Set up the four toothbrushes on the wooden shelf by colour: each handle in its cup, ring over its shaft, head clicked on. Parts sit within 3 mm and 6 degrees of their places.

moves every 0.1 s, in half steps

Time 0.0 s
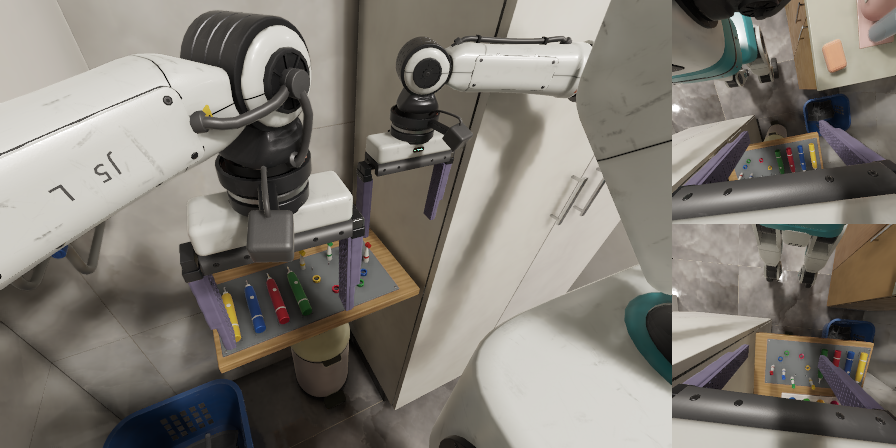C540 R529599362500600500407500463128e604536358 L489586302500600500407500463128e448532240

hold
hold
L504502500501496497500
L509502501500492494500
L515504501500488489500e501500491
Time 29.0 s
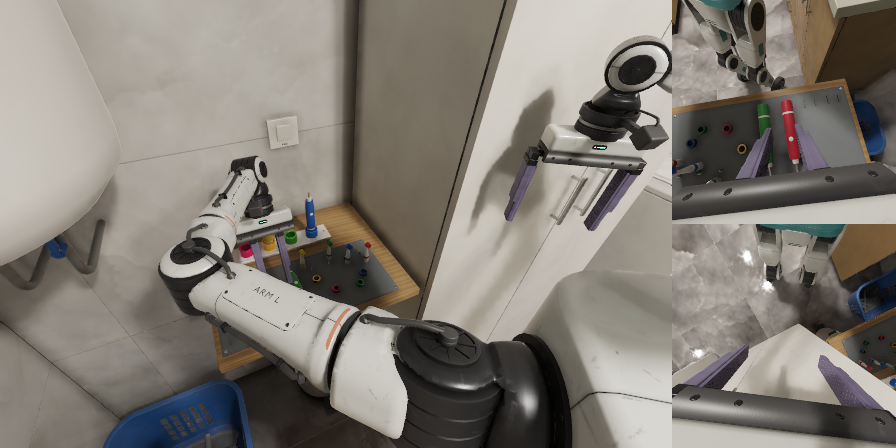C540 R600599364500600500402500519128e661536320 L466651367520589459409501459041e458585320

L490518480478498493500
L496508491
hold
hold
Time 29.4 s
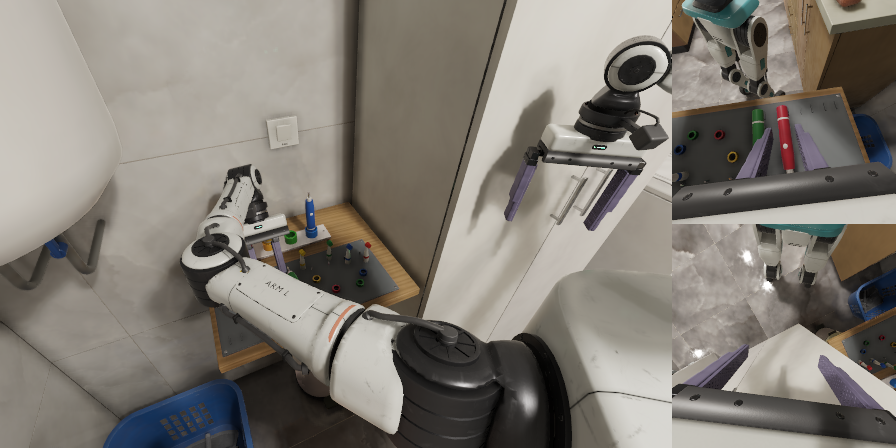C540 R600599364500600500402500519128e661536320 L465653364523584451409500458041e461587324

hold
hold
hold
L501500502
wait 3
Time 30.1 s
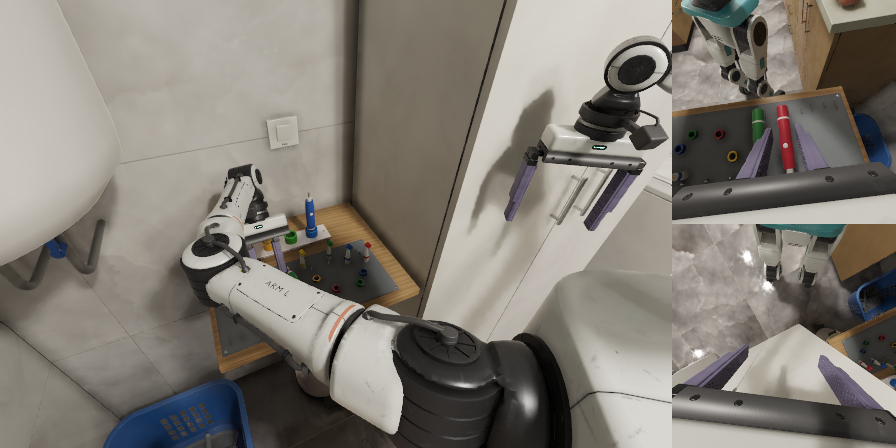C540 R600599364500600500402500519128e661536320 L465653364523584451409500458041e461587324

L500516500
L500532500
L500536500
L500530500
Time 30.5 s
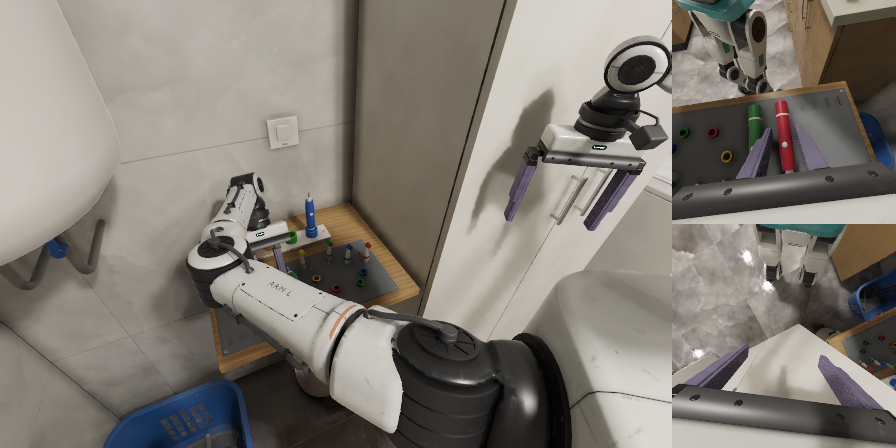C540 R600599364500600500402500519128e661536320 L465659364523584451409500458041e462589324

L500518500
hold
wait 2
L500500500500500500460
hold
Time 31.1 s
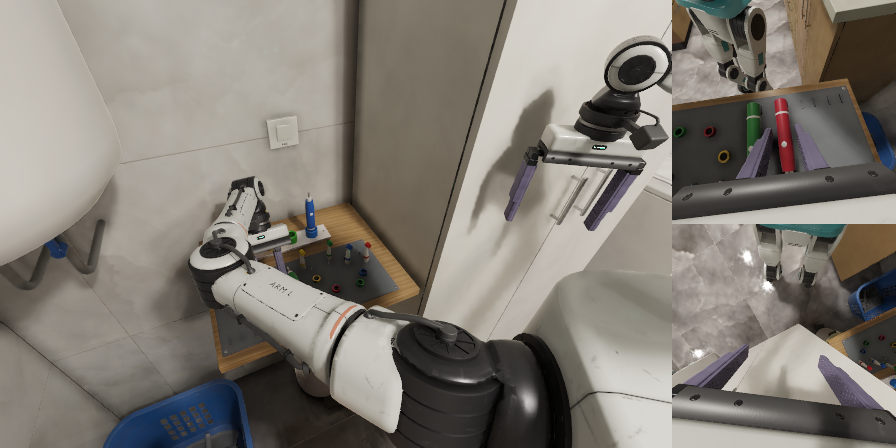C540 R600599364500600500402500519128e661536320 L465661364523584451409500458041e462590325

hold
hold
hold
hold
L498492501503500501500
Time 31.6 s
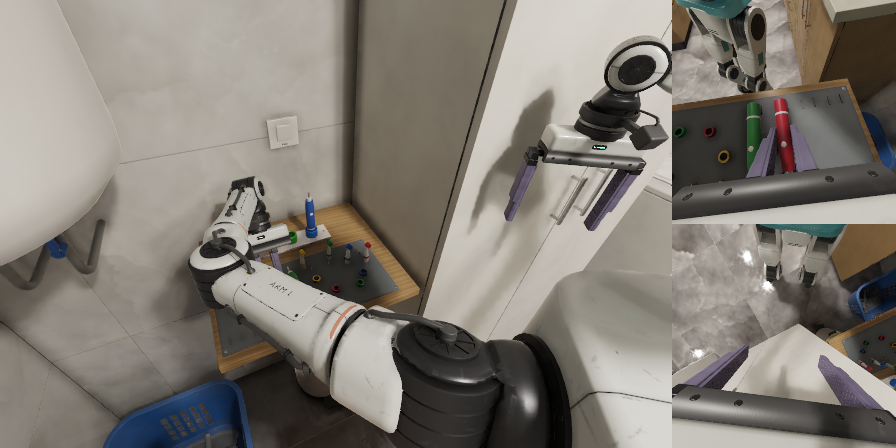C540 R600599364500600500402500519128e661536320 L465661364523584451409500458024e462590325

L499476503505500502500
L495466508515500505500
L487468518525502510500
L483472523532504511500
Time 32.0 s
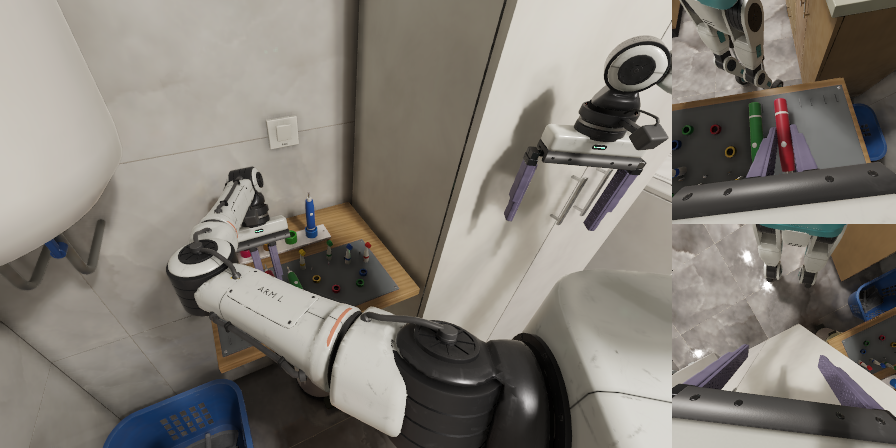C540 R600599364500600500402500519128e661536320 L464655366518590461409500459024e457586318

L480474527534504511500
L479476529534502511500
L478478532534502511500
L476478533532502511500
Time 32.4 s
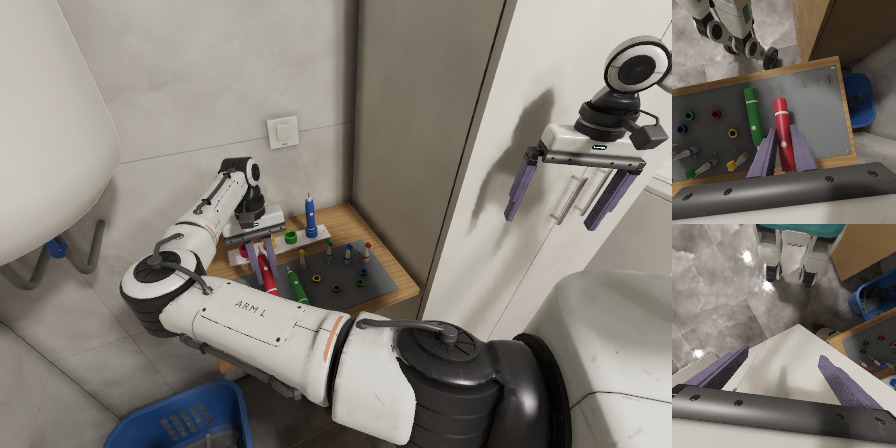C540 R600599364500600500402500519128e661536320 L459650373509599486408503461024e452580307

L476478533532502511500
L477478534535504513500
L477478534535504513500
L475478535535502513500
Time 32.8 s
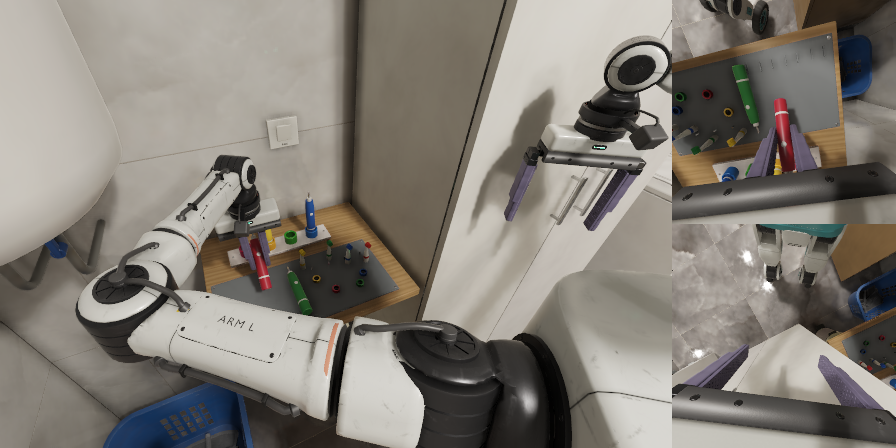C540 R600599364500600500402500519128e661536320 L454645380499599512407503465024e449576298

L475480535535502513500
L475480535534502511500
L475480535534504511500
L476480537535504513500e495494465
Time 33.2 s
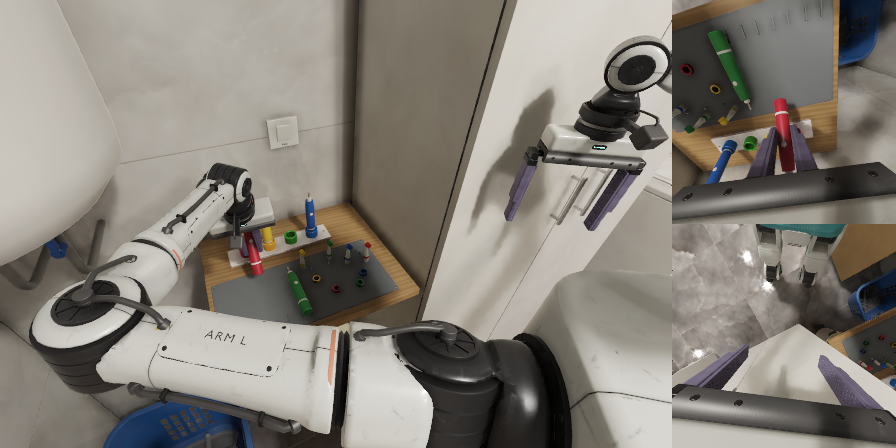C540 R600599364500600500402500519128e661536320 L448640388491592537406504467024e447571289

L474482538535502513500e498496471
L474484538535502513500
L474486538533502513500
L474488538535502513500
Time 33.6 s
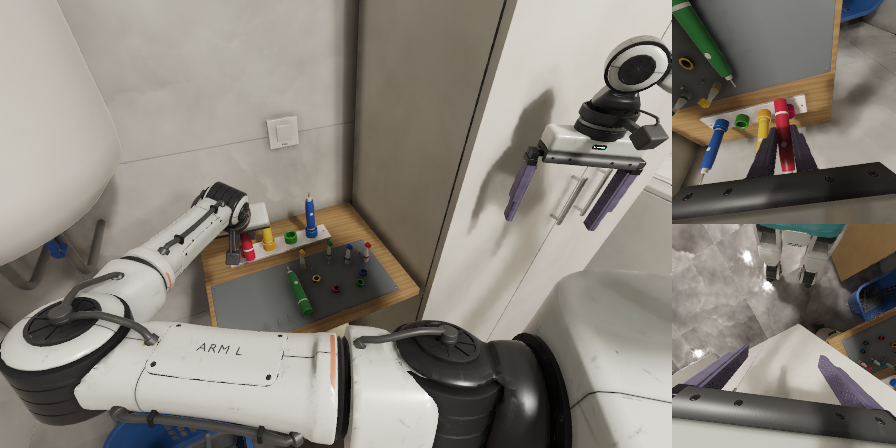C540 R600599364500600500402500519128e661536320 L442637397483578560405502470024e447570283

L476492537535504513500
L477498534533502513500
L482506532532502511500
L492506524524504508500
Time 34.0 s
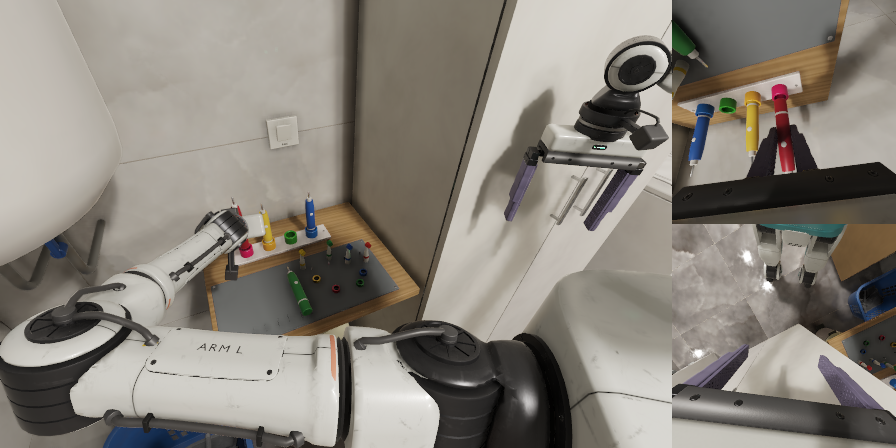C540 R600599364500600500402500519128e661536320 L437637405478558578404501472024e447571282

hold
hold
hold
L500500500
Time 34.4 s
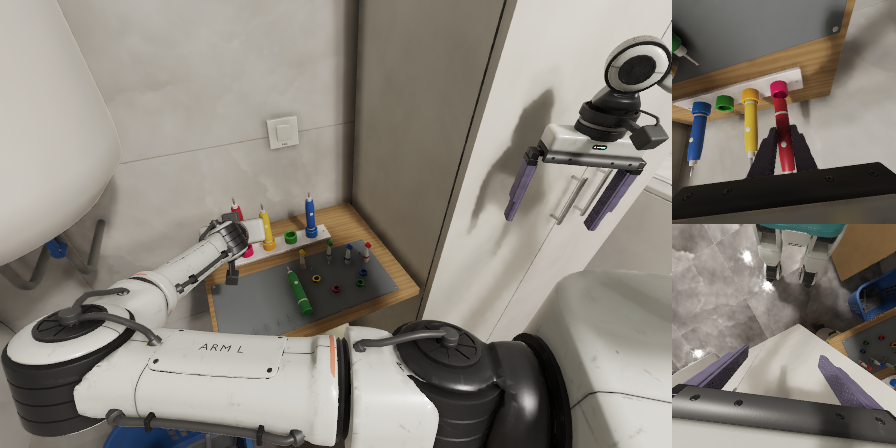C540 R600599364500600500402500519128e661536320 L437637406478554581404500473024e447572282

L500508500
L500518500501500502500
L498524501
L500528500
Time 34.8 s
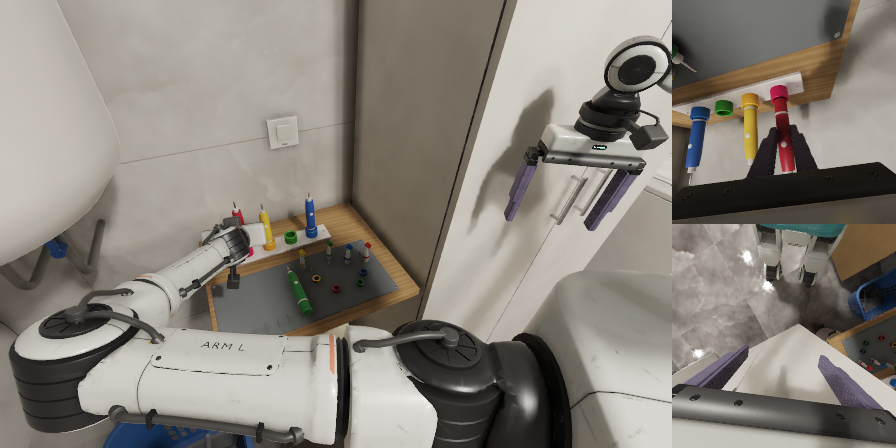C540 R600599364500600500402500519128e661536320 L437641406477554581404500473024e447573283

L500528500
L500526500
L500518500
hold
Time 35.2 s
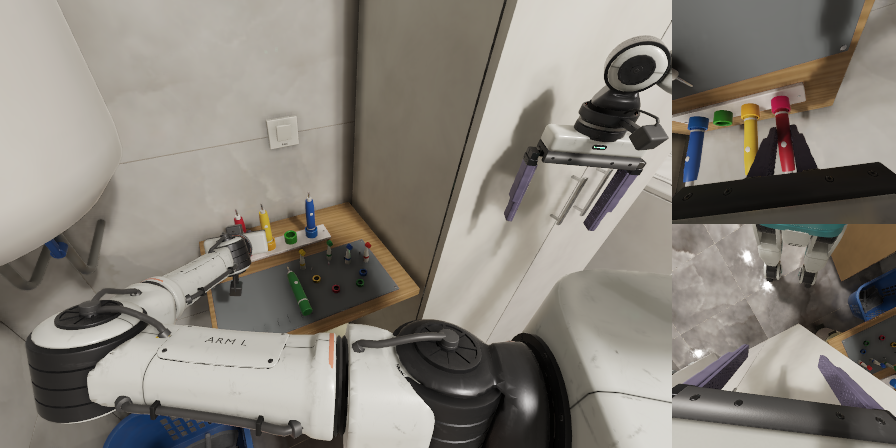C540 R600599364500600500402500519128e661536320 L437646406477554581404500473024e447575285

hold
L500500500500500500517
hold
hold
hold
